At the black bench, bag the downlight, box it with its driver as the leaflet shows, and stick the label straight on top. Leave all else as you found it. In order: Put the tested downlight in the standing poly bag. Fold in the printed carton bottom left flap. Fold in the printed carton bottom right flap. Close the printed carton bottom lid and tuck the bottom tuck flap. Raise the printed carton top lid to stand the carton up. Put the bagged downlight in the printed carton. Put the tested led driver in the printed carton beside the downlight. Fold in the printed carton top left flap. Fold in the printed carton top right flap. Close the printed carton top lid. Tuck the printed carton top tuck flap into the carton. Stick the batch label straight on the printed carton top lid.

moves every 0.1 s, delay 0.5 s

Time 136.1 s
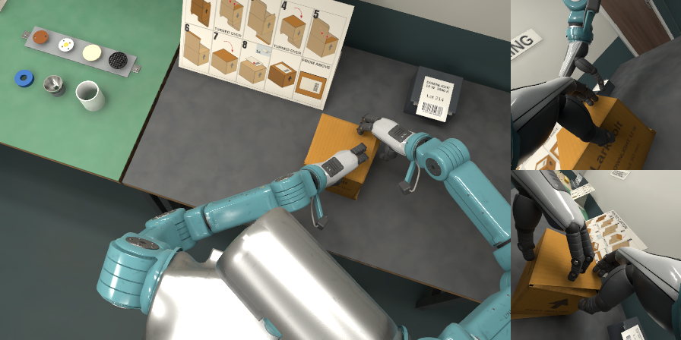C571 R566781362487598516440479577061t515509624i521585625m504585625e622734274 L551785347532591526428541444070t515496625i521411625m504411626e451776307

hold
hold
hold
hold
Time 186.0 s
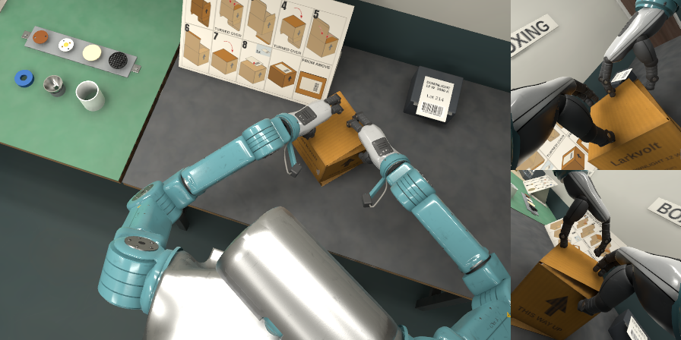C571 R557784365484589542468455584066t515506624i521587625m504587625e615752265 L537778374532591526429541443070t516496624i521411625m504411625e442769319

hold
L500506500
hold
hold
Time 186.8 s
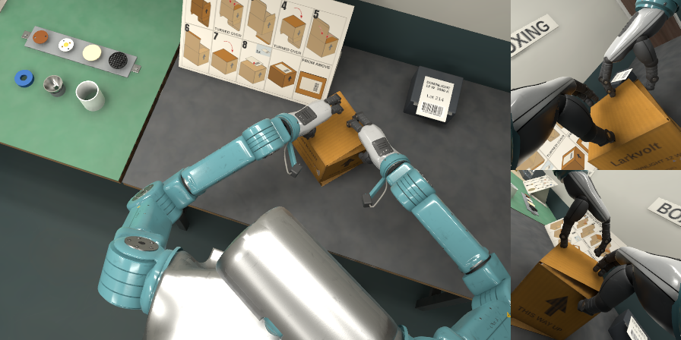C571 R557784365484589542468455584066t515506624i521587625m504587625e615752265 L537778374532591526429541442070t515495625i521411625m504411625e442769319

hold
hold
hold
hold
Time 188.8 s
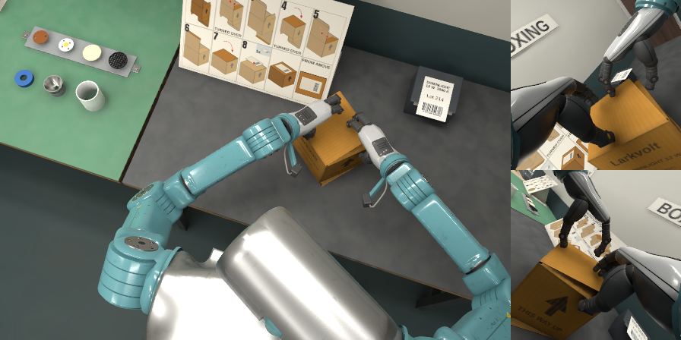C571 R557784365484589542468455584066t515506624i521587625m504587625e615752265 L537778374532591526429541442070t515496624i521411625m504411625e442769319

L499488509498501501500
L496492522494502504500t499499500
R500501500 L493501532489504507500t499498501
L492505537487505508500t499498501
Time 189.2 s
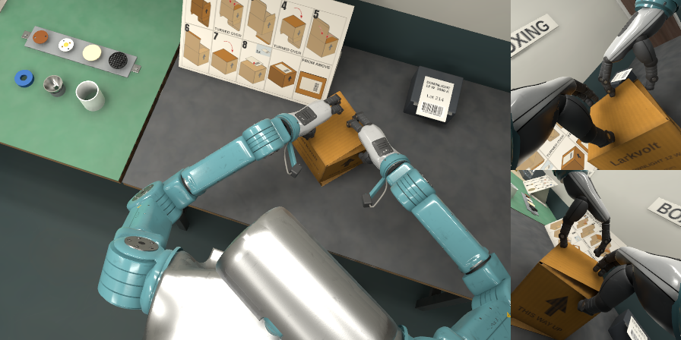C571 R557784365484589542468455584066t515506624i521587625m504587625e615752266 L537778374532591526429541442070t515496624i521411625m504411625e442769319

L492508537487504508500t500498500
L493510534489504508500
L495515524492503506500
L498522511
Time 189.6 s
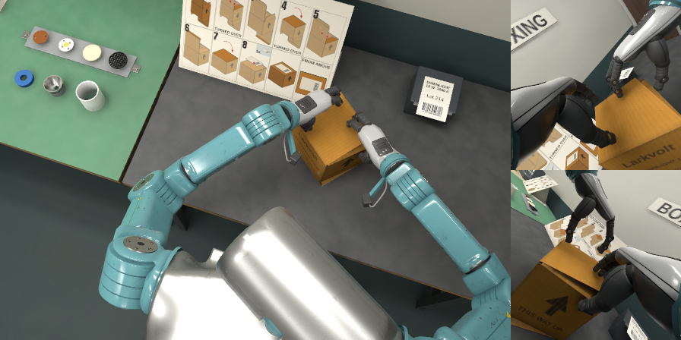C571 R557784365484589542468455583066t515506624i521587625m504587625e615752266 L535775381527595517425532441072t515498624i521411625m504411625e444763328

L501524500
L503519494
L504511494
L503505496
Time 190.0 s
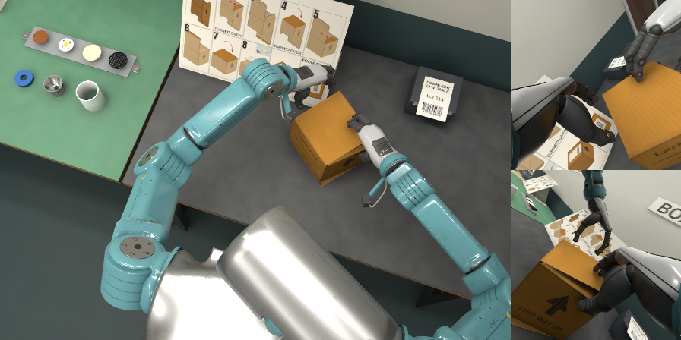C571 R557784365484589542468455584066t515506624i521587625m504587625e615752265 L532780394517599500419514442070t515496624i521411625m504411625e449752337

hold
hold
hold
L500501500
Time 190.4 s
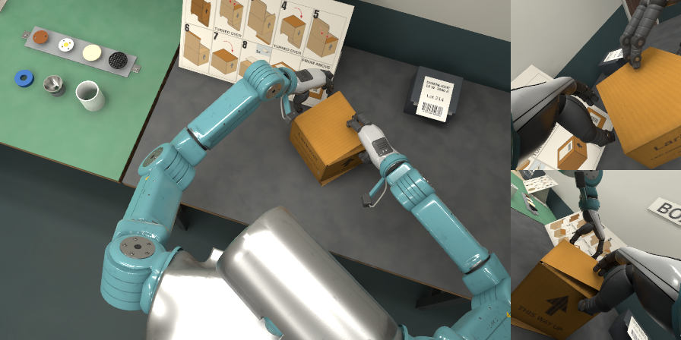C571 R557784365484589542468455584066t515506624i521587625m504588625e615752265 L533788393517599499419513442070t515496624i521411625m504411625e450755335

hold
hold
hold
hold
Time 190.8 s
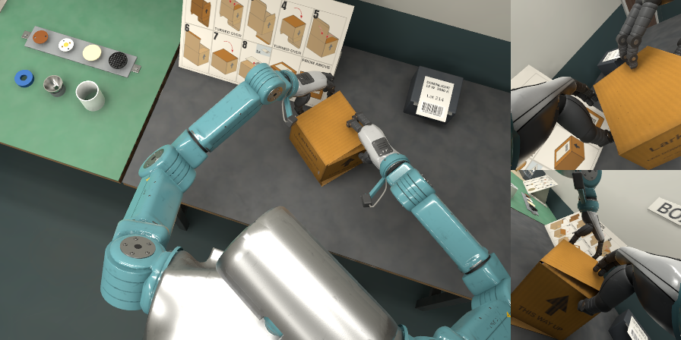C571 R557784365484589542468455584066t515506624i521587625m504588625e615752265 L533788393517599499419513442070t515496624i521411625m504411625e450755335

hold
hold
hold
hold
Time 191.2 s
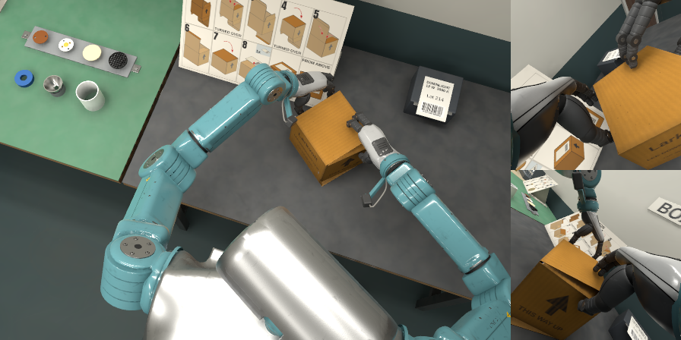C571 R557784365484589542468455584066t515506624i521587625m504588625e615752265 L533788393517599499419513442070t515496624i521411625m504411625e450755335

hold
hold
hold
hold
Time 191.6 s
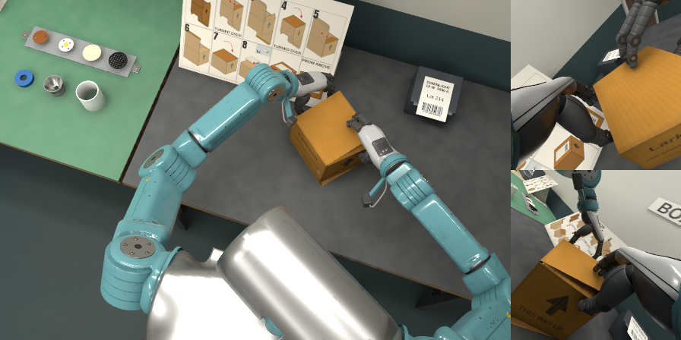C571 R557784365484589542468455584066t515506624i521587625m504588625e615752265 L533788393517599499419513442070t515496624i521411625m504411625e450755335

hold
hold
hold
Rm500499499
hold
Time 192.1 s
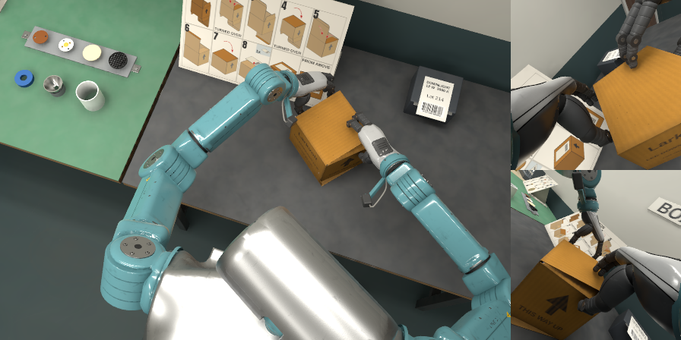C571 R557784365484589542468455584066t515506624i521587625m504588625e615752265 L533788393517599499419513442070t515496624i521411625m504411625e450755335

hold
hold
Rm500500501
hold
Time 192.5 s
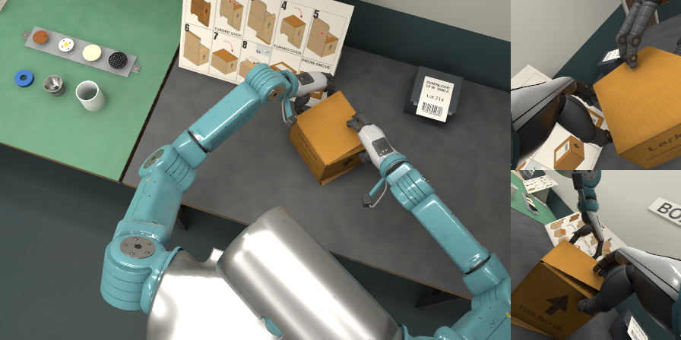C571 R557784365484589542468455584066t515506624i521587625m504588625e615752265 L533788393517599499419513442070t515496624i521411625m504411625e450755335

hold
hold
hold
hold
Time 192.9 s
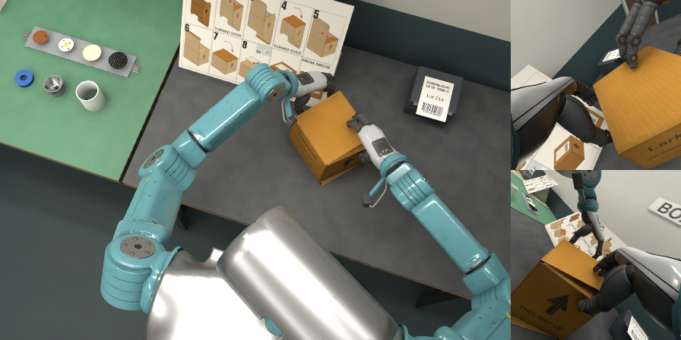C571 R557784365484589542468455584066t515506624i521587625m504587625e615752265 L533788393517599499419513442070t515496624i521411625m504411625e450755335

hold
hold
hold
hold
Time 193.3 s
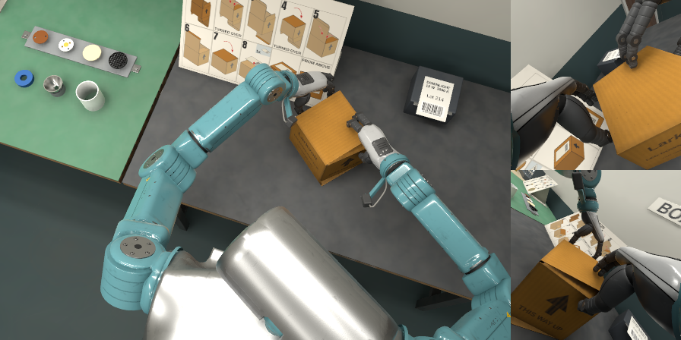C571 R557784365484589542468455583066t515506624i521587625m504587625e615752265 L533788393517599499419513442070t515496624i521411625m504411625e450755335

hold
hold
Rm499500500
hold
hold
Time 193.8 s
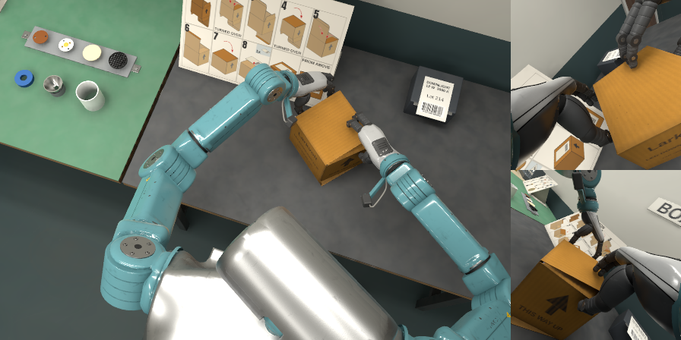C571 R557784365484589542468455583066t515506624i521587625m504587625e615752265 L533788393517599499419513442070t515496624i521411625m504411625e450755335

hold
hold
Rm501500500
hold
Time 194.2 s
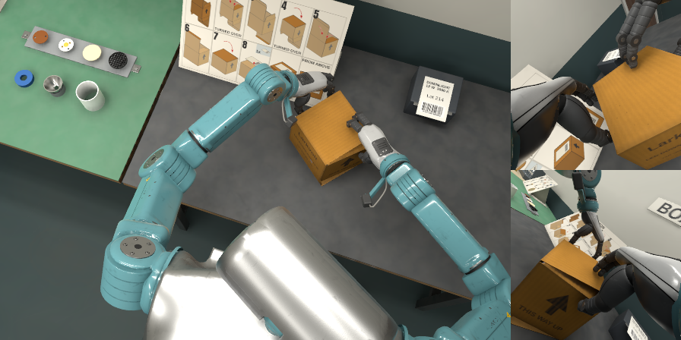C571 R557784365484589542468455583066t515506624i521587625m504587625e615752265 L533788393517599499419513442070t515496624i521411625m504411625e450755335

hold
hold
hold
Rm500499500
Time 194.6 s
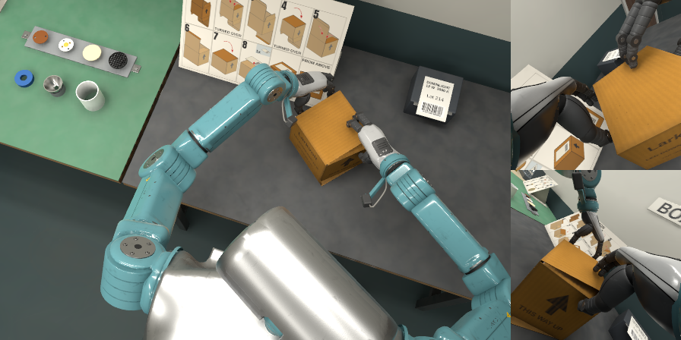C571 R557784365484589542468455583066t515506624i521587625m503588625e615752265 L533788393517599499419513442070t515496624i521411625m504411625e450755335

hold
hold
hold
hold
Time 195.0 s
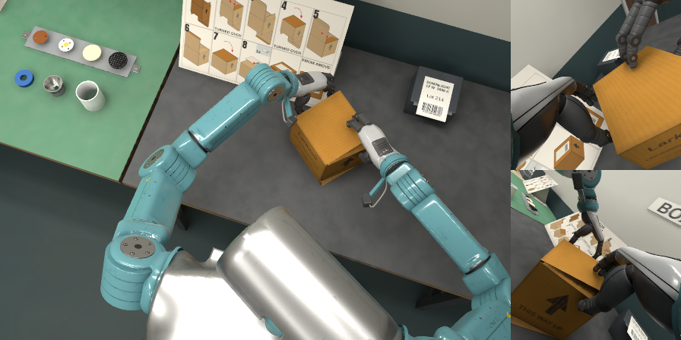C571 R557784365484589542468455584066t515506624i521587625m504588625e615752265 L533788393517599499419513442070t515496624i521411625m504411625e450755335

hold
hold
Rm500498499
hold
hold
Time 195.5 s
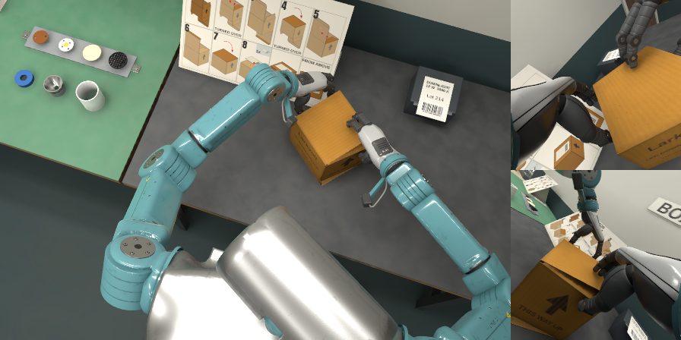C571 R557784365484589542468455583066t515506624i521587625m504588625e615752265 L533788393517599499419513442070t515496624i521411625m504411625e450755335

hold
hold
R502500502500494500500m499500501 L501500500
R504501503499487500500 L502500499
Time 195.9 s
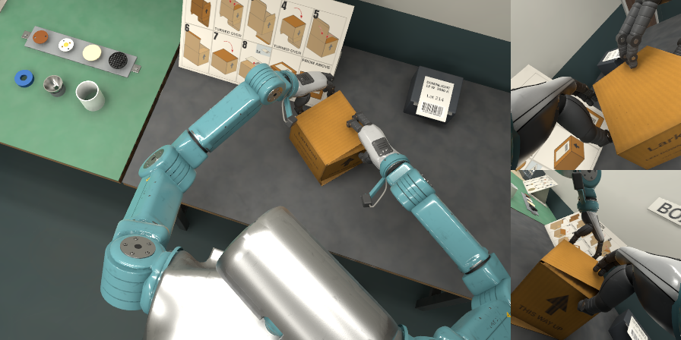C571 R557784365484589542468455583066t515506624i521587625m504587625e615752265 L533788393517599499419513442070t515496624i521411625m504411625e450755335

R507501504499484500500
R507501504499486500500
R506501505499492500500 L501500499
R502501505 L502500497
